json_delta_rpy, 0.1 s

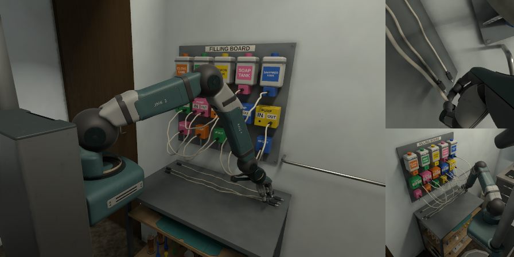R 584 -364 52, -4 -40 -92, 99 -10 0, 0, tips 18 36 106, 19 51 108, 6 45 63. Base. Camera -251 -489 591, 82 50 -28, 53 -85 3

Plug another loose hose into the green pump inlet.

{"arm": {"position": {"x": -21.7, "y": 0.1, "z": 8.2}, "rotation": {"roll": 0.0, "pitch": 0.8, "yaw": -0.3}}}
